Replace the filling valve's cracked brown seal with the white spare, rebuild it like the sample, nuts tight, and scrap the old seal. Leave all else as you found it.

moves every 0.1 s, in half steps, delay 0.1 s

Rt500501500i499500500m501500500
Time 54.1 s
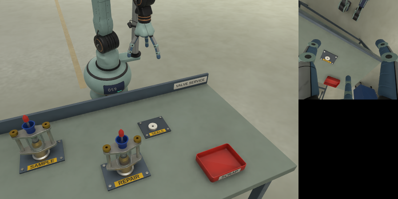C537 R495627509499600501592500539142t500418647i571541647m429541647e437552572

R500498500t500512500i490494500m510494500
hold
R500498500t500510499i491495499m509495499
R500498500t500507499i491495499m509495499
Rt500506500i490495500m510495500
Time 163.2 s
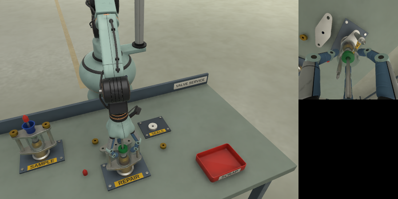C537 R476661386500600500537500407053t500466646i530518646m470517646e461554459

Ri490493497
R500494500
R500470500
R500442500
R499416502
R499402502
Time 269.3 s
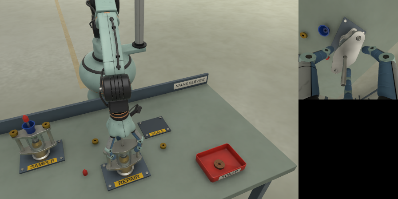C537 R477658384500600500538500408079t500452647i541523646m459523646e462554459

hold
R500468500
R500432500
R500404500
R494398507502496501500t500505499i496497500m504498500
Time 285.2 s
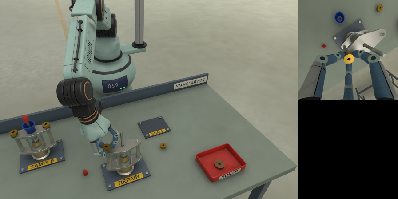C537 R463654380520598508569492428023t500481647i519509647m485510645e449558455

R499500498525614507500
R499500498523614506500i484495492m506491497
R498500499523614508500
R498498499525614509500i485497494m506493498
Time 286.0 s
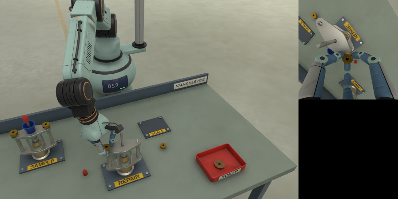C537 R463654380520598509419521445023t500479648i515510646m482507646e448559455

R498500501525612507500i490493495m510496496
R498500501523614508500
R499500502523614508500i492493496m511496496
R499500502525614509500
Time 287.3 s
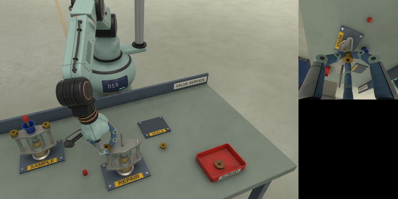C537 R463654381520598508477496597023t500480647i516510646m482509647e448558455

R498502499501490490500t500499500i500501500m499501500
R498502499491452489500t500497500i502502500m497502500
R500502500480410488500t500495500i504502500m496502500
R499500502474392489500t500493499i508503500m494504499
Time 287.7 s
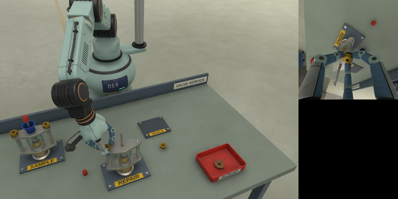C537 R463654381525596510454503589028t500478647i517511646m479511648e447559455

R500500500472388490500t500495499i506502500m497503499
R498500499472388490500t500498500i504501501
R498502499472390488500
R501500498472388488500
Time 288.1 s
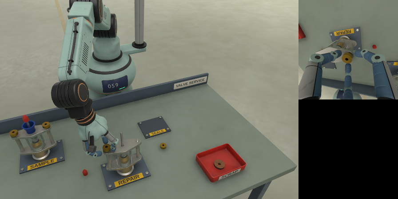C537 R463654381524596510405521524039t500472647i524514646m476514647e447559454

R501500498472388490500
R500500500472388490500
R500500500472386488500
R501500498472388488500
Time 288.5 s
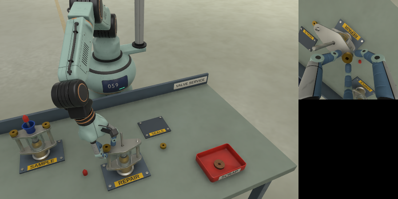C537 R463654380524597510424525440039t500473647i524513647m476514647e447559454

R501500498472390490500
R500500500472388490500
R502500501472386490500
R502500501474388491500
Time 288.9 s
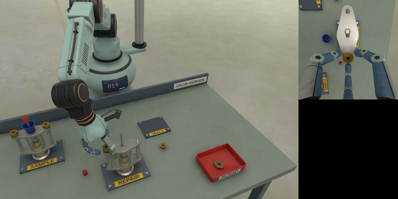C537 R463654380524597510497511401039t500473647i524513647m476514647e447560454

R500500500472388490500
R500500500472388488500
R502500501472388488500
R502500501472386490500
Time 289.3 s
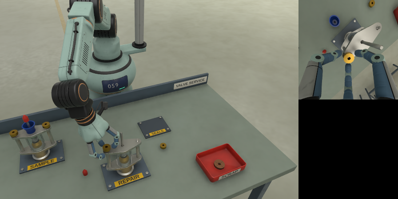C537 R463654380524597510572489431039t500473647i524513647m476514647e447559454

R500500500472388490500t500501500
R500500500472388490500t500504498i495497498m505497498
R500500500472388490500t500502500i498499500m503499500
R501500502472388490500t500503499i496498499m504498499
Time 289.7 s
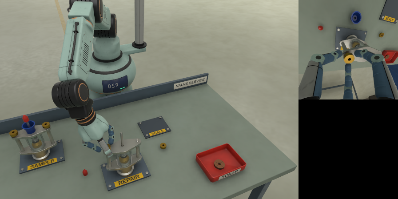C537 R463654380524597509596475511035t500475646i522512646m478513646e447559454

R501500502474388491500t500506498i493496497m507496497
R499500502473388493500t500500501i501501501m499500501
R500500500472394495500t500503501i498499501m502499501
R500500500482436499500i503502502m497502502
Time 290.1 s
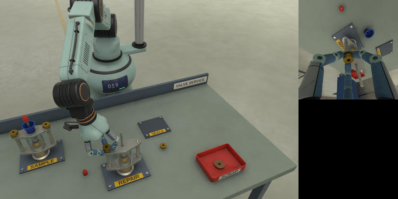C537 R463654381523597509553480583029t500478646i519511646m480511646e447559455

R500498500493480502500t500504500
R500498500499500504500
R500500500503512503500t500503499i495497498m506497498
R500500500510548503500t500506497i489494496m511494496
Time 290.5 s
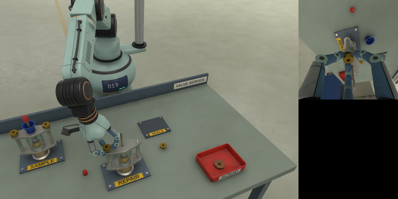C537 R463654381520598508538484591030t500480647i521512647m478512647e448558455

R500500500517586507500t500509496i487492494m514492494
R500498500523606508500m511493495
R500498500523610508500m510494495
R500500500523612508500m509494496
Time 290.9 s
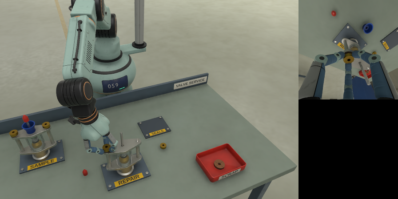C537 R463654380521598508585478547023t500481646i518509646m483510646e448558455

R500498500525612509500i488495494m508493496
R500498500525614509500i487496494m507493496
R501500498525612509500
R499500498525614509500
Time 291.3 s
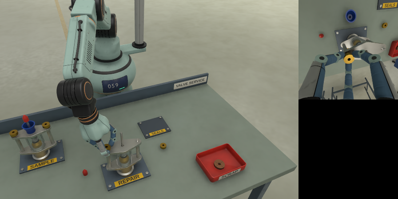C537 R463654380520598508592484464023t500481646i519509646m484510645e449558455

R498500499523614508500t500509496i486496494m505494498
R498500499523614508500
R498500499525614507500
R499500498525614507500
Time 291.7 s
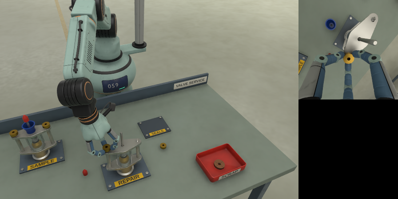C537 R463654380520598508534501406023t500481646i519509646m484509644e449558455

R499500498525616509500
R498500499523614508500
R498500499523614508500m506497498
R496500499525616509500
